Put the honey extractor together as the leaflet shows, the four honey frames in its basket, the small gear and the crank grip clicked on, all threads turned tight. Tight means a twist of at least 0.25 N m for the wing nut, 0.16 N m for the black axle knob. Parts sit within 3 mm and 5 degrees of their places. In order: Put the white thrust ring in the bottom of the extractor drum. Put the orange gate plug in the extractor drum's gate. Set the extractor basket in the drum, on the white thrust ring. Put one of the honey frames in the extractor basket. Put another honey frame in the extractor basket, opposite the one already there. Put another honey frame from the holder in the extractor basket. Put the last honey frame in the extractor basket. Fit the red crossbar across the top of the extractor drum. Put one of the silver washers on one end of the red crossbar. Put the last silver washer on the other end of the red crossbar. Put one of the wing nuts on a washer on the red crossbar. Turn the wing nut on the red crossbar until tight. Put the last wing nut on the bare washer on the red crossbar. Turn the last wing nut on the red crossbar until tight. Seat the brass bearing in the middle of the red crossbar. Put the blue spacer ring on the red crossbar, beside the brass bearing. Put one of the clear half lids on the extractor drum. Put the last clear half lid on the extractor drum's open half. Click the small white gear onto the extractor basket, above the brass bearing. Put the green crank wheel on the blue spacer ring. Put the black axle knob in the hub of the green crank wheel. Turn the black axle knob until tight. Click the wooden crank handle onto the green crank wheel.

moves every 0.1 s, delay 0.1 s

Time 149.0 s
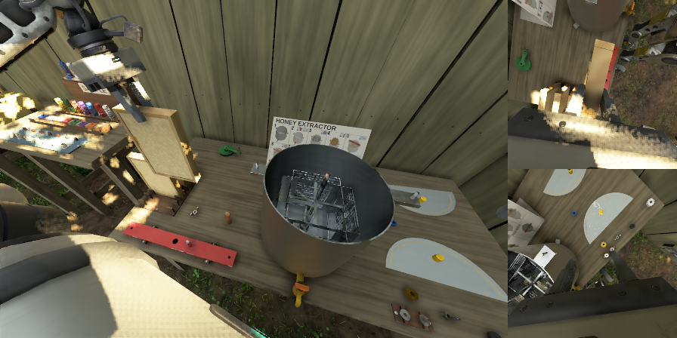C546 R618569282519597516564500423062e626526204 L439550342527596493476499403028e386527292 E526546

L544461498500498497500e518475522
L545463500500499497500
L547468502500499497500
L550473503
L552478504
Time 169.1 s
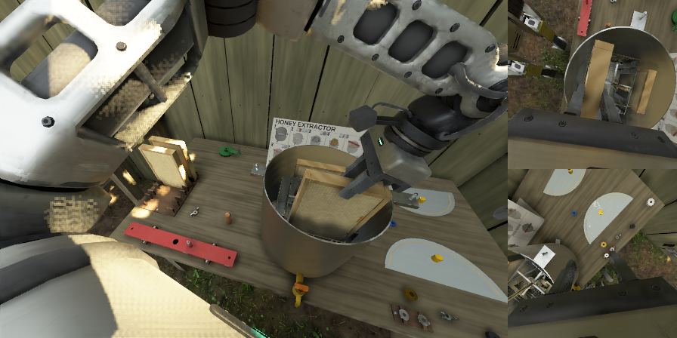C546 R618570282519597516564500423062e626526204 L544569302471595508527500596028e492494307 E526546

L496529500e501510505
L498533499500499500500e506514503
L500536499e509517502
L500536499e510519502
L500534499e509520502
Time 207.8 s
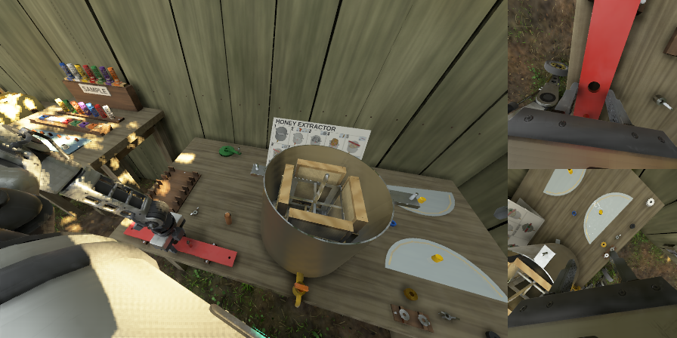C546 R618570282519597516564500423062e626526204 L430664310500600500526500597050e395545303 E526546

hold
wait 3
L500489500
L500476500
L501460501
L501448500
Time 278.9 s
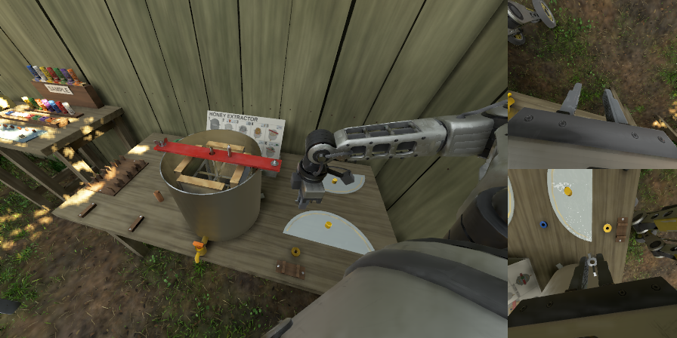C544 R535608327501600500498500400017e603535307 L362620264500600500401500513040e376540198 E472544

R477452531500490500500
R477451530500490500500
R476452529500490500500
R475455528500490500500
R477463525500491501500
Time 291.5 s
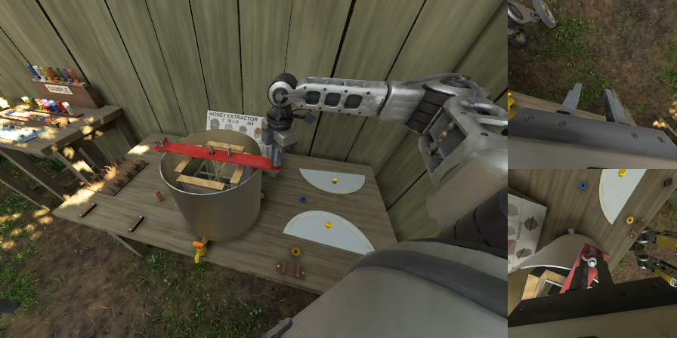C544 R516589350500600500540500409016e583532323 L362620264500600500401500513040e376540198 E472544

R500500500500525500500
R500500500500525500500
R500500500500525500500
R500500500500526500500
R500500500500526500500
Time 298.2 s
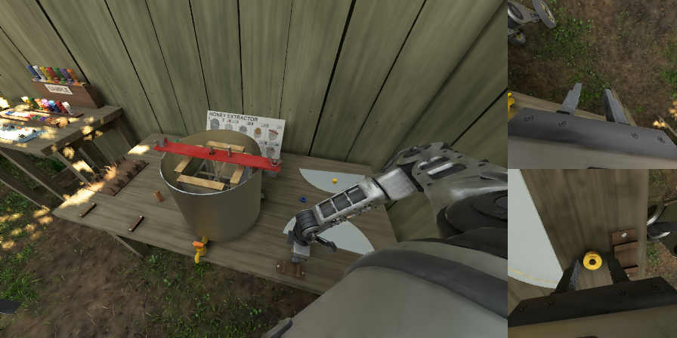C544 R539665309500600500476500403047e590559312 L362620264500600500401500513040e376540198 E472544

R500499500500500500460
R500500500500500500460
R500500500500500500470
hold
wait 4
R500490500
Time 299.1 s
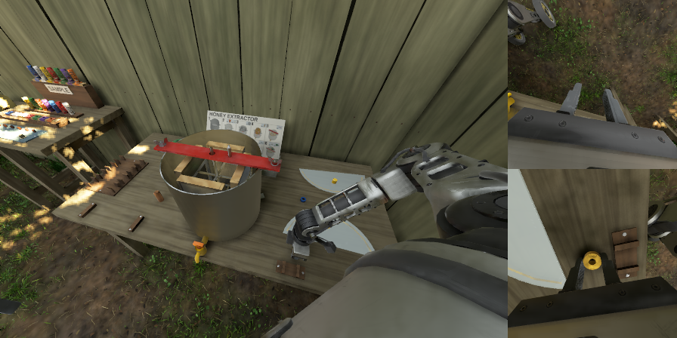C544 R539665309500600500476500403030e589559312 L362620264500600500401500513040e376540198 E472544

R500478500
R499462501
R497450502500501500500
R494443504500502500500
R490440506500503500500
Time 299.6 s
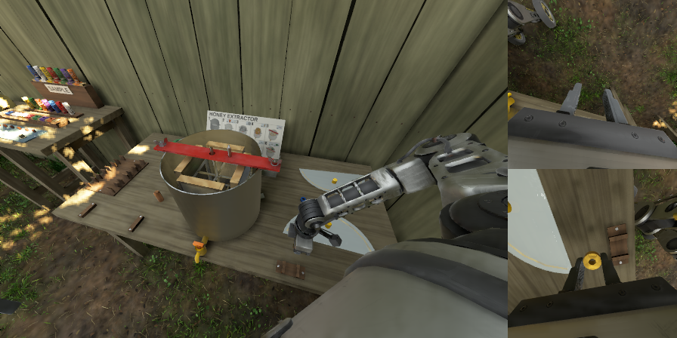C544 R538650310500600500475500403030e595551311 L362620264500600500401500513040e376540198 E472544

R485440508500504500500
R481442510500506500500e499482505
R477445514499507499500
R473447517499508499500
R469450519500510500500
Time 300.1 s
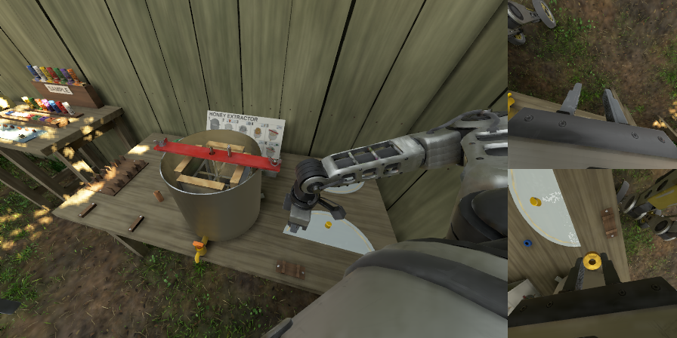C544 R530619315500600500466500406030e598541312 L362620264500600500401500513040e376540198 E472544

R466453521500511500500
R464456524500512500500
R462459527500513500500
R461463530500513500500
R460466532501514500500e461488519
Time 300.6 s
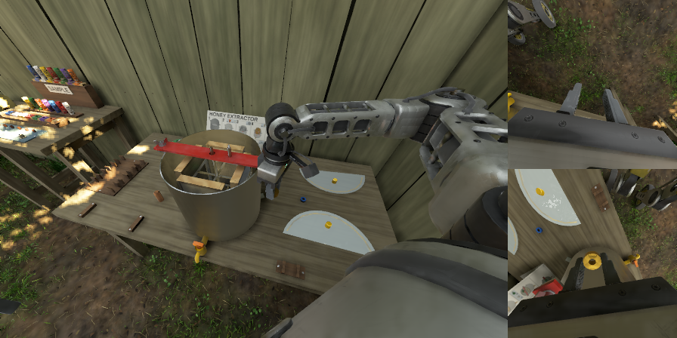C544 R511594327500600499447500415030e583537323 L362620264500600500401500513040e376540198 E472544

R458469534501514501500e457486517 Le500499500
R457472535501513501500e455486514
R456474535500513500500
R455476535500513500500
R454477535501512500500
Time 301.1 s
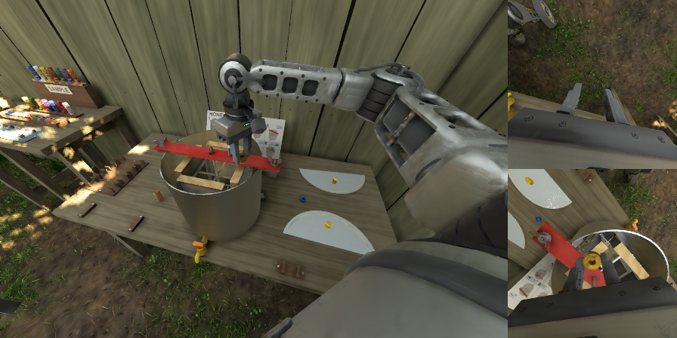C544 R489577344500600499428500431030e559530331 L362620264500600500401500513040e376540198 E472544

R455480534501512500500
R459485531501510500500
R465492526501508500500
R478503517501505500500
R490510509501503500500
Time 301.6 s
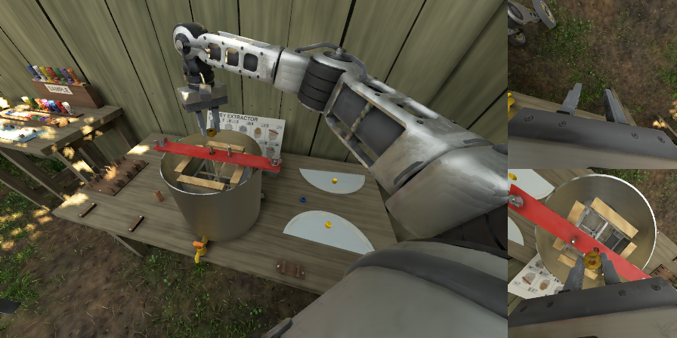C544 R466568361501600498415500447030e530524330 L362620264500600500401500513040e376540198 E472544

R498509504
R501504502
hold
hold
R500507500
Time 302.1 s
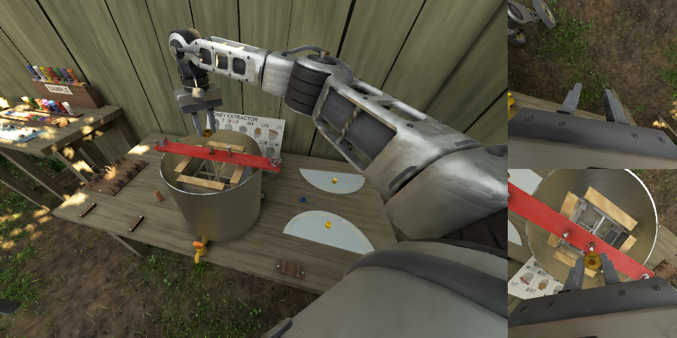C544 R464571363501600499414500449030e526525329 L362620264500600500401500513040e376540198 E472544

R501515501500500501500
R502519501
R502519501
R501516500
R500512500501500500500
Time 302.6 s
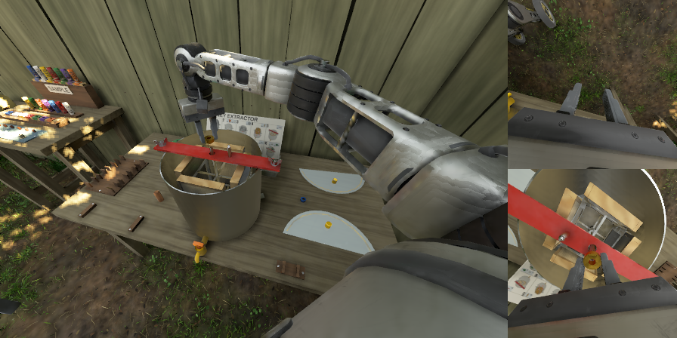C544 R464578363500600499414499449030e527529329 L362620264500600500401500513040e376540198 E472544

R500510500
R500509500
R500505500
hold
hold
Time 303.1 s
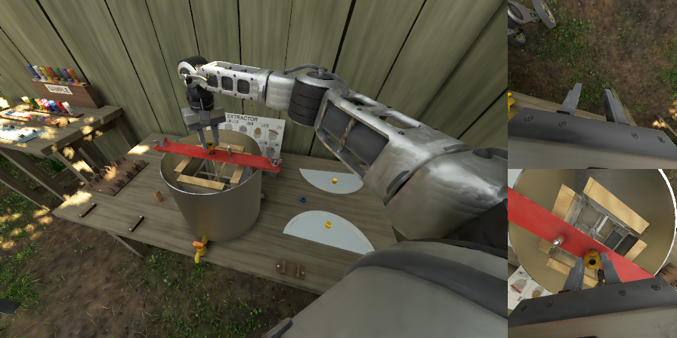C544 R464583363500600500414500449030e528531329 L362620264500600500401500513040e376540198 E472544

R500505501
R500509501
R500513500
R500515501
R500519501
R500521500
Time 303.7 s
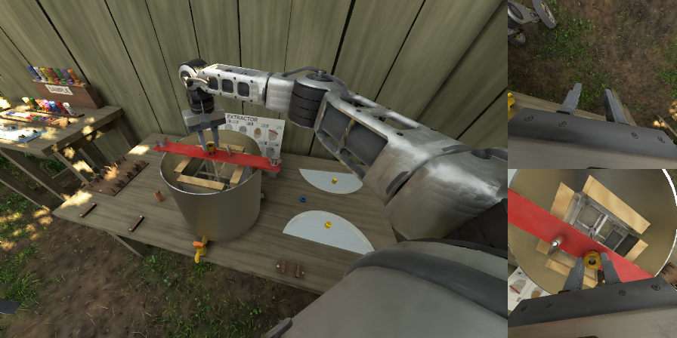C544 R464584364499600501414500449030e528532330 L362620264500600500401500513040e376540199 E472544

R501523500
R501524500
hold
R501517500
hold
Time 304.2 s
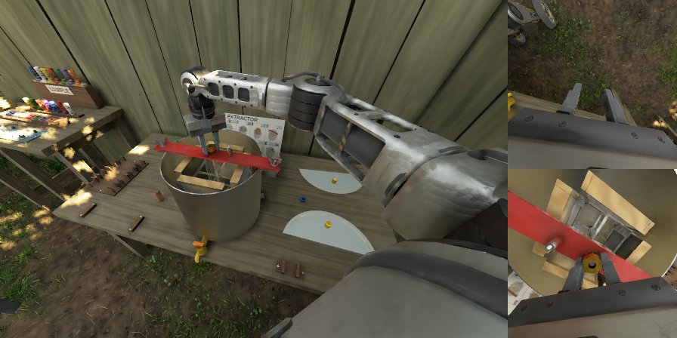C544 R464588364499600501414499449031e528534330 L362620264500600500401500513040e376540199 E472544

hold
R501508500499500499518
R501502500
R500498500
R500494499
R500491499
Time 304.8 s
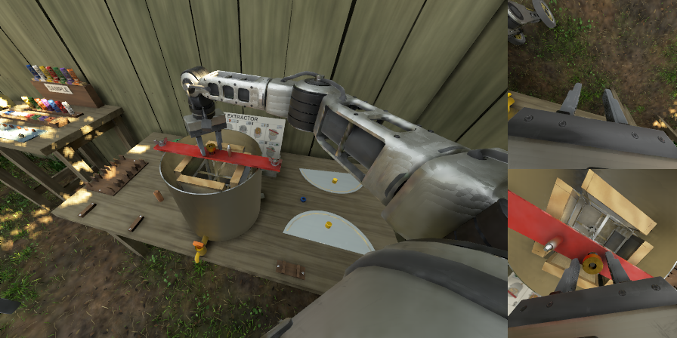C544 R464588363500600500414500449048e528534329 L362620264500600500401500513040e376540198 E472544

R499488501
R499486501501500501500
R500487500501500501468
R501492500
R501499500
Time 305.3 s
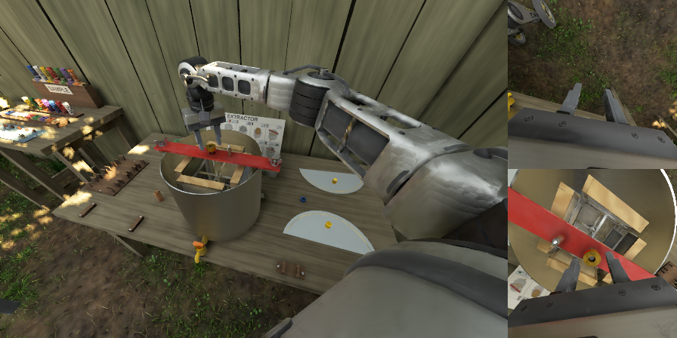C544 R464583364499600501414500449046e528531330 L362620264500600500401500513040e376540198 E472544

R500505500
R500509500
R500510500
R500514500
R500518500
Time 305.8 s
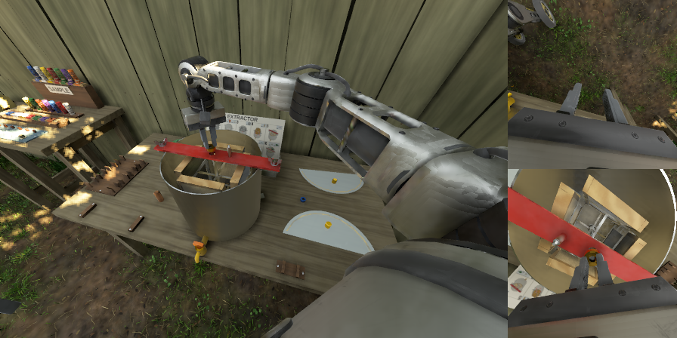C544 R464583364498600502414499449016e529531330 L362620264500600500401500513040e376540199 E472544

R500522500
R500527500
R500528501
R500528501
R500527500
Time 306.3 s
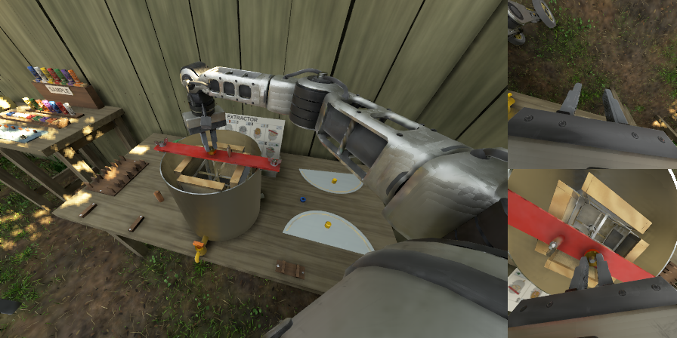C544 R464586364498600502414499449016e528533330 L362620264500600500401500513040e376540199 E472544

hold
R500522501
hold
hold
R500512501
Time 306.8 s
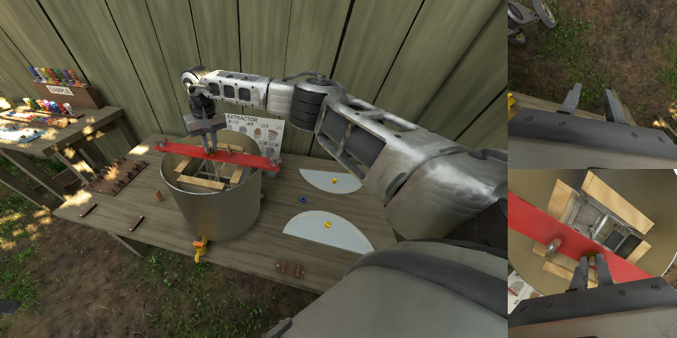C544 R464588364498600502414499449016e528534330 L362620265500600500401500513040e376540199 E472544

R500502501
R500488501
R502475501500501501526
R514468499500504501500
R528471499500509500500
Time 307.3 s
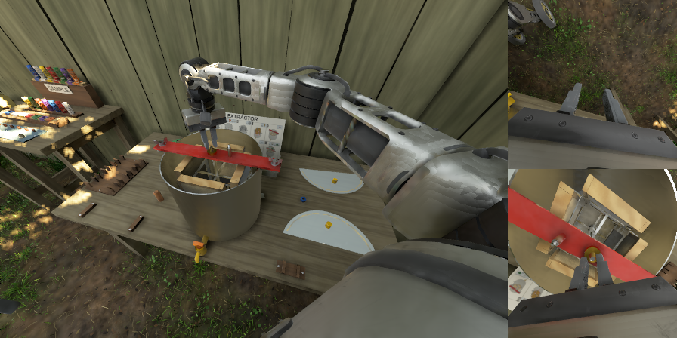C544 R464582364498600501414499449025e529531330 L362620264500600500401500513040e376540198 E472544

R544477501500514499500
R554484502500517500500
R559498503499517500500
R559511504499516500500
R555524505499514499500
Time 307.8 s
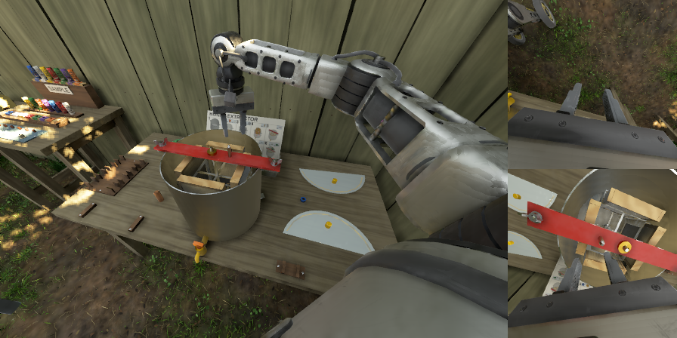C544 R488572364498600502404499472042e553527332 L362620264500600500401500513040e376540198 E472544

R552532506500513499500
R549538506500511500500
R547540506500510500500
R545542506500509500500
R544542506500509500500
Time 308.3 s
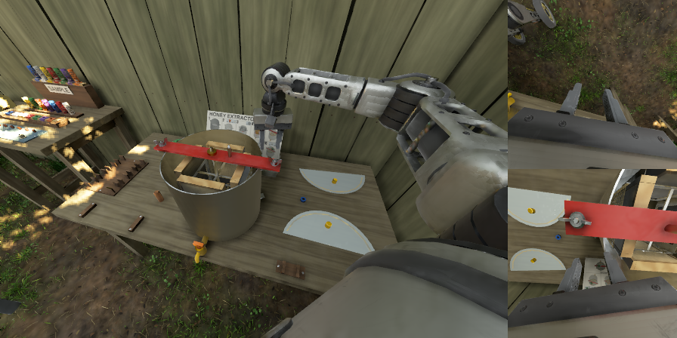C544 R516589367499600501400499495042e576535326 L362620264500600500401500513040e376540198 E472544

R546541505500509499500
R547540505499509499500
R547539504499509500500
R546540503500509500500
R541544501500508500500e511506491
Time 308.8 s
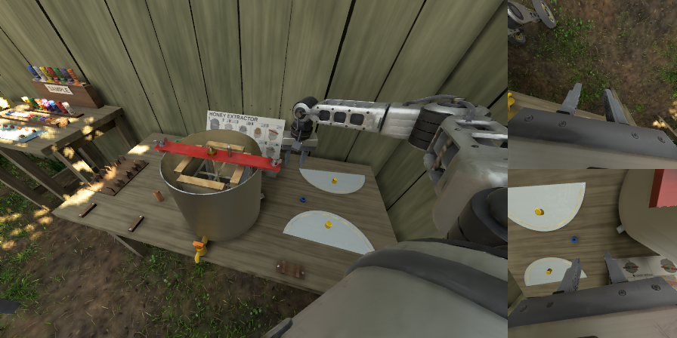C544 R540611370500600500401500512042e589540319 L362620264500600500401500513040e376540198 E472544

R534550500500507500500
R524555501500505500500
R516558500500503500500
R509558500500502500500
R505554500
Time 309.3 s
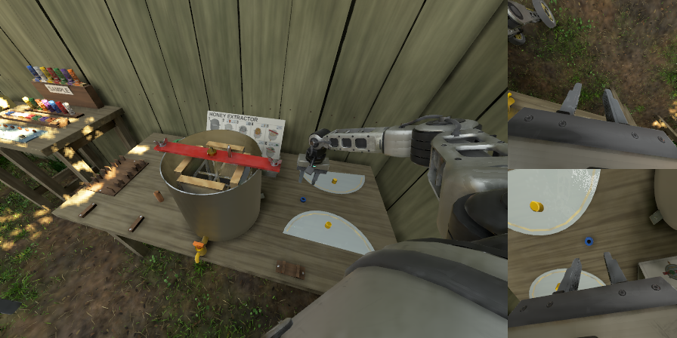C544 R557639371500600500403500523042e589548317 L362620264500600500401500513040e376540198 E472544

R502542500
R501528500
R500513500
R499504500
hold
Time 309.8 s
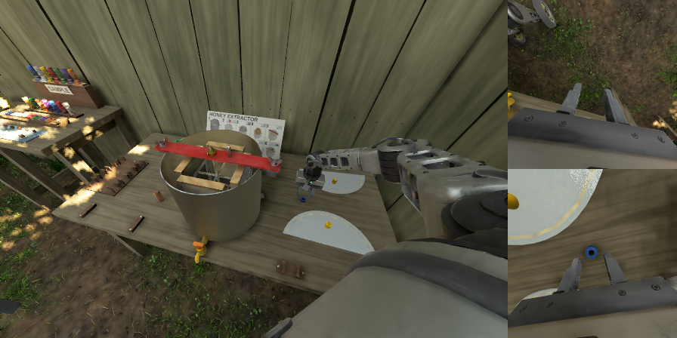C544 R558659370500600500403500524042e580559318 L362620264500600500401500513040e376540198 E472544

hold
R501505499
R501510498
R500513498
R500513499
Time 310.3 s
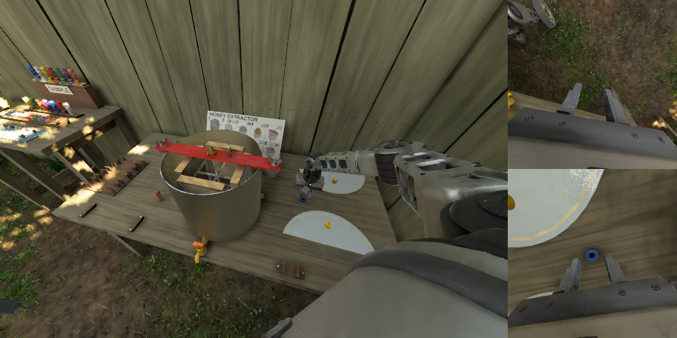C544 R558662370500600500403500524042e579561318 L362620264500600500401500513040e376540198 E472544

R500513499
R500511500
R500506500
hold
hold
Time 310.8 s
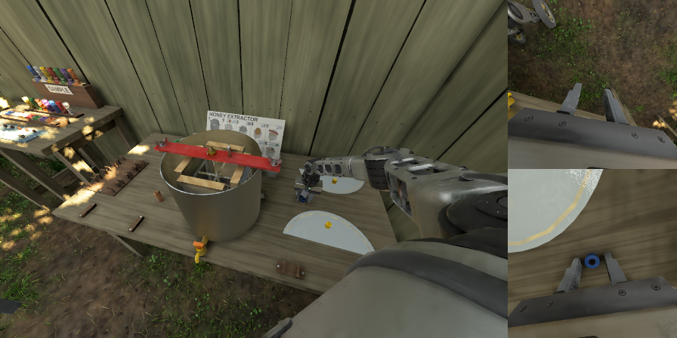C544 R558667370500600500403500524042e576565317 L362620264500600500401500513040e376540198 E472544

R500500500500501500460
R500500501500501500460
R500500500500500500475
hold
R500500500
hold
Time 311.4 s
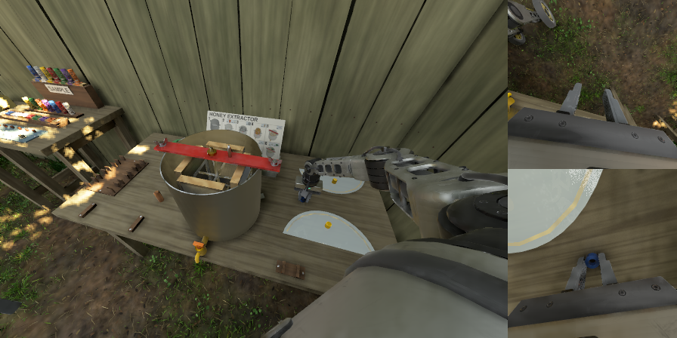C544 R558667370500600500403500525024e576565318 L362620264500600500401500513040e376540198 E472544

hold
R500490500
R499478500
R497462501500499500500
R491450501499498500500
R484443502499497500500
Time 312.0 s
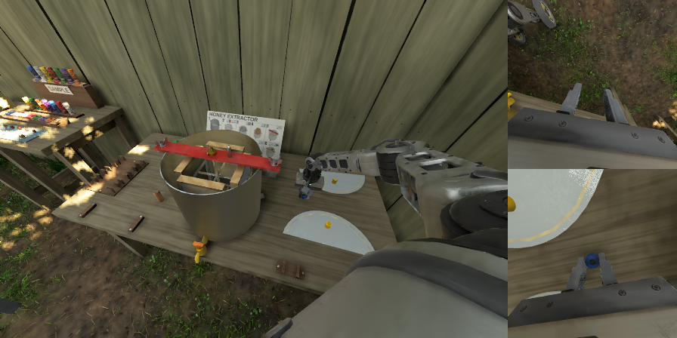C544 R558658370500600500403500524024e582558318 L362620264500600500401500513040e376540198 E472544

R477443502498496500500
R473444501498494500500e504476505
R470446501498492500500
R467447500498491500500
R465448499498489500500
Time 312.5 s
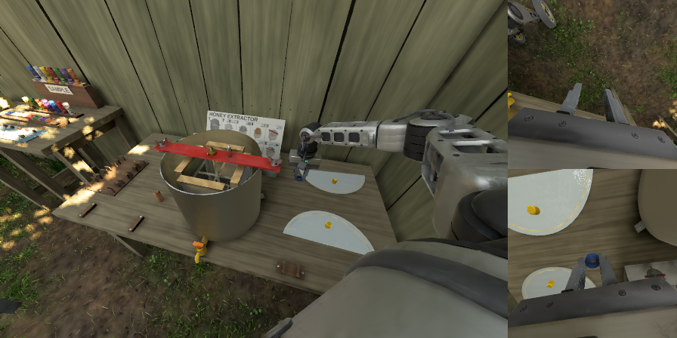C544 R546627371500600498401500515024e587545319 L362620264500600500401500513040e376540198 E472544

R464449497499486500500
R463450495500483500500
R460452493501482501500
R458455492501482501500
R456458490501483500500
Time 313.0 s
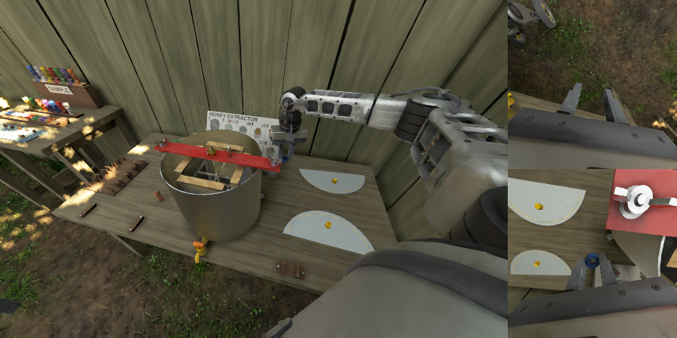C544 R526600368500600498401500488024e581537324 L362620264500600500401500513040e376540198 E472544

R454459490501484500500e472484512
R453461490501486500500e468483512
R452462490500488500500
R450464491500490500500
R450466491500491501500
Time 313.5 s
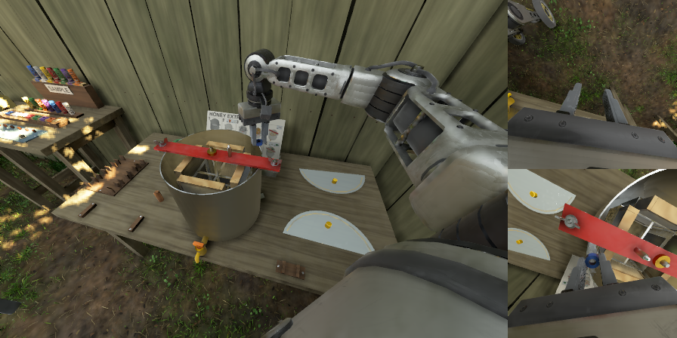C544 R501578363501600500408500460024e565529330 L362620264500600500401500513040e376540198 E472544

R456473492500492501500
R465482494501494500500
R479495497501497500500
R491505499500499500500
R498507500
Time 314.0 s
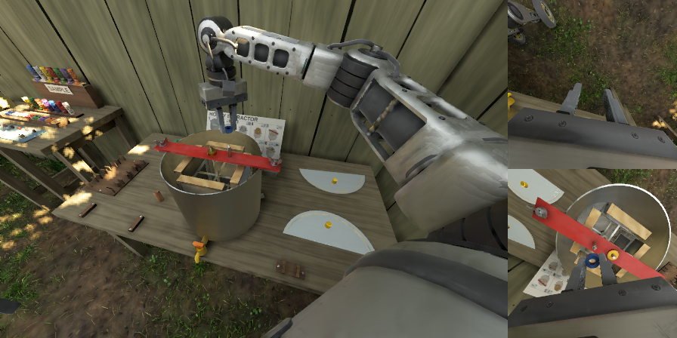C544 R481566359501600501414501449024e546523332 L362620264500600500401500513040e377540198 E472544

hold
hold
hold
R500507500
R500514499
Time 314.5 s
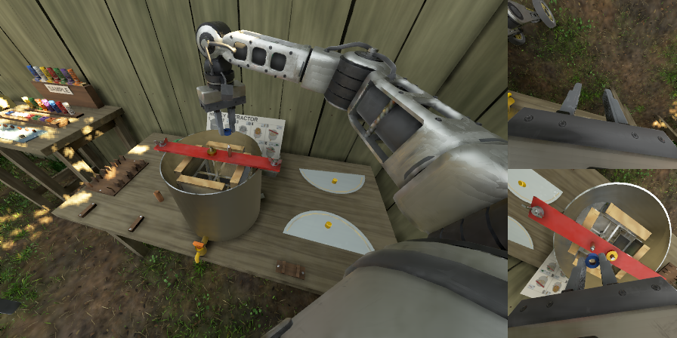C544 R480568359500600500414500449024e545524332 L362620264500600500401500513040e376540198 E472544

R500518499500500501500
R500518499
R500515499
R500512500
R500511500
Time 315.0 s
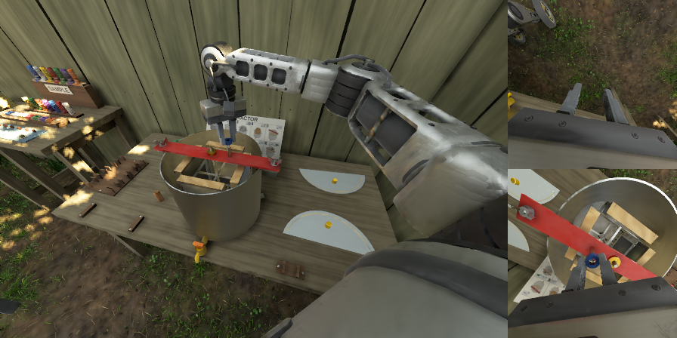C544 R480576359499600500414499449024e547528332 L362620264500600500401500513040e376540198 E472544

R500511500
R500510500
R500509500
R500506500
hold
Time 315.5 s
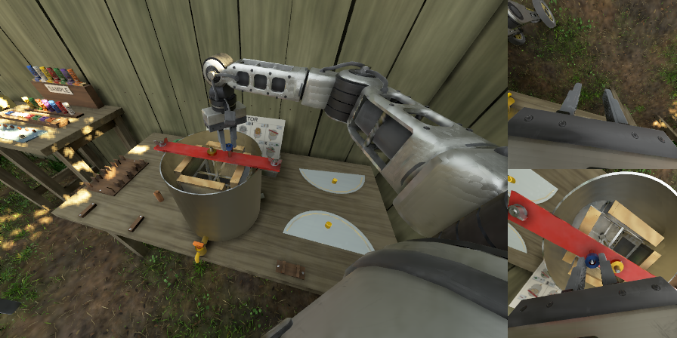C544 R480582359499600500414500449024e547531332 L362620264500600500401500513040e376540198 E472544

hold
R500499500
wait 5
R500505500
R500511500
R500515500
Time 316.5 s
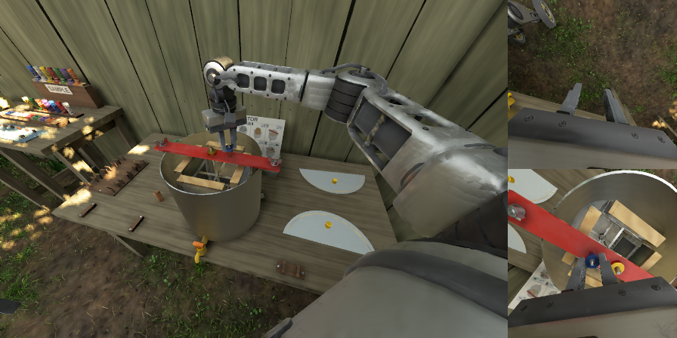C544 R480583359499600500414499449024e547531332 L362620264500600500401500513040e376540198 E472544

R499515500
R499512500
R500509500
R500505500
hold
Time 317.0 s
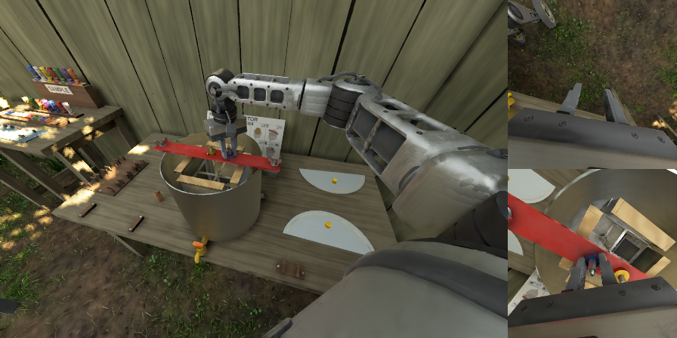C544 R480589359499600500414500449024e547534332 L362620264500600500401500513040e376540198 E472544

hold
R499500500500500500518
hold
hold
hold
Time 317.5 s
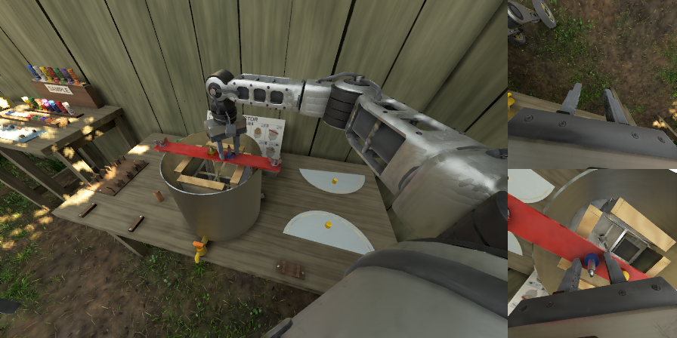C544 R479589359499600500414499449042e547535332 L362620264500600500401500513040e376540198 E472544

R501499500
hold
R500497500
R500490500
R500480500
R501469500
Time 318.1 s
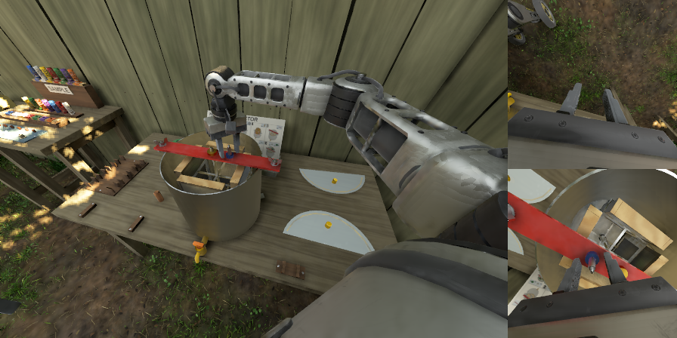C544 R480586359499600500414499449042e547534332 L362620264500600500401500513040e376540198 E472544

R504463499500498499500
R519470494499490499500
R536482488498483498500
R550495485497476498500
R557506483497472497500
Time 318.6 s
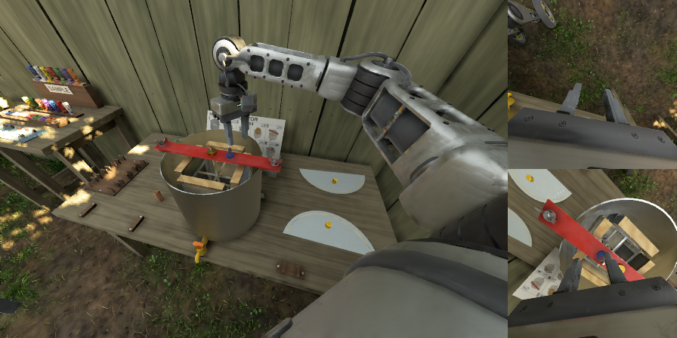C544 R490572356501600499424500435042e554527332 L362620264500600500401500513040e376540198 E472544

R559515482497470497500
R558520483497469496500
R557525485498469496500
R555530486498470496500e545505477
R552535488499470496500
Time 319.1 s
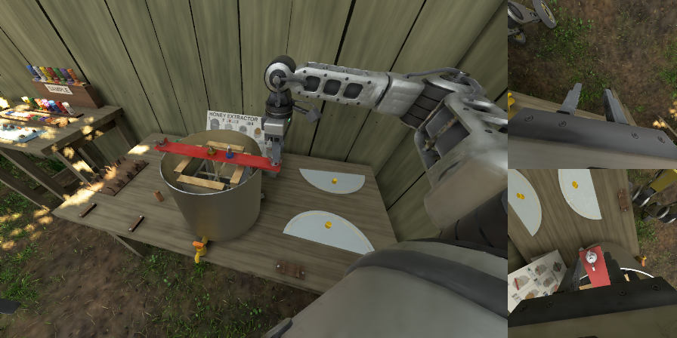C544 R521582347509600498471500404042e581531324 L362620264500600500401500513040e376540198 E472544

R548539490500469496500
R545543491500469496500
R543545492500468496500
R541547493500468496500
R539548493501467496500
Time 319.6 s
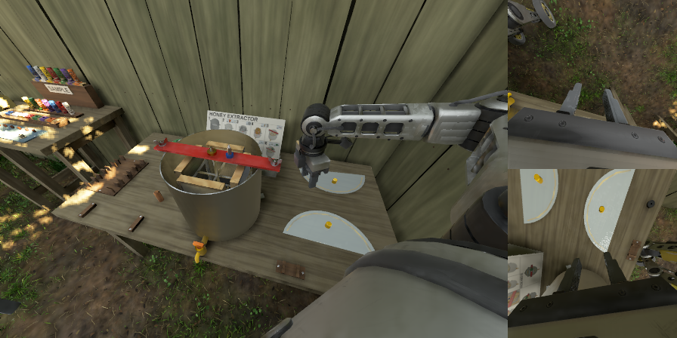C544 R546604342516599505528500404042e600534311 L362620264500600500401500513040e376540198 E472544

R537549493502467497500
R536549493502466497500
R535550493502466498500
R534550493503466498500
R531549494503468498500
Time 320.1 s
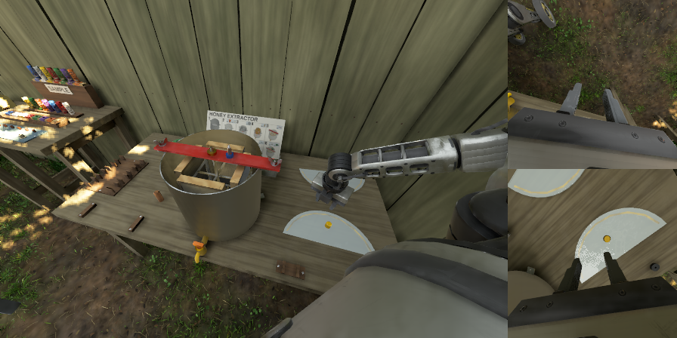C544 R566631338514597518579500439042e609535300 L362620264500600500401500513040e376540198 E472544

R526547494502471499500
R517537495501480500500
R509526497501489500500
R503513499
R500504500500499500500
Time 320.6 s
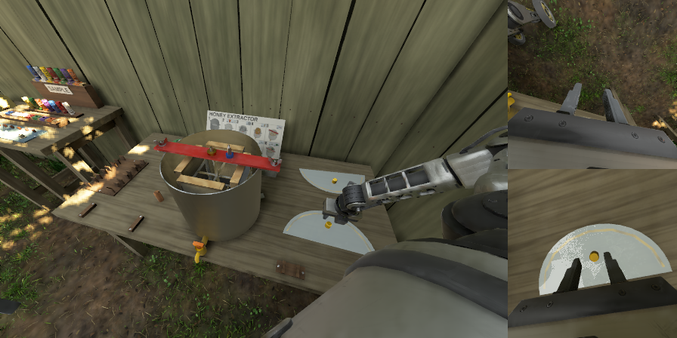C544 R576651336507597525596500473042e609539300 L362620264500600500401500513040e376540198 E472544

hold
hold
R500507500
R501515500
R501519500e491509510
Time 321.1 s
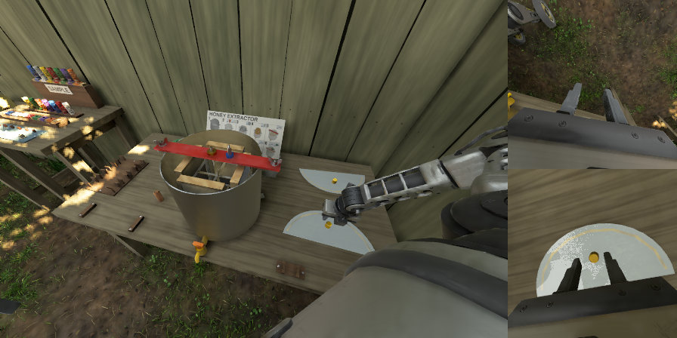C544 R576653336507597525596500473042e608540301 L362620264500600500401500513040e376540198 E472544

R500518500501501501500e490509510
R499516501
R500515499500500500500
R500509500
hold
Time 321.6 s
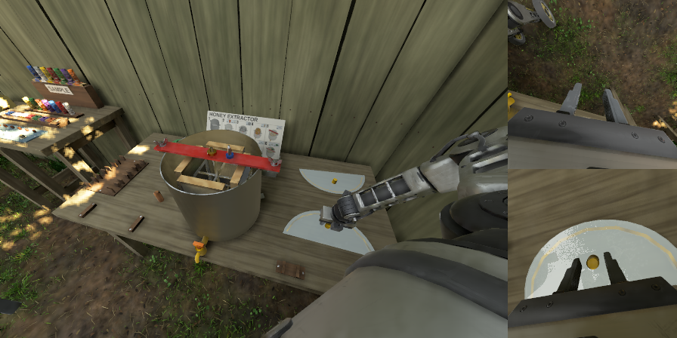C544 R576663336507597525596501473042e603546305 L362620264500600500401500513040e376540198 E472544

hold
R499500500500500500460
R500500500500500500460
R500500500500500500463
hold
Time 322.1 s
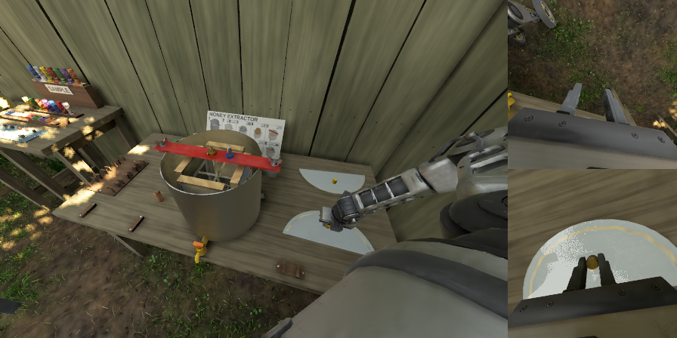C544 R576663336507596525596501473021e603546306 L362620264500600500401500513040e376540198 E472544

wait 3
Re503502496
Re506506491
hold
Re505504492
hold
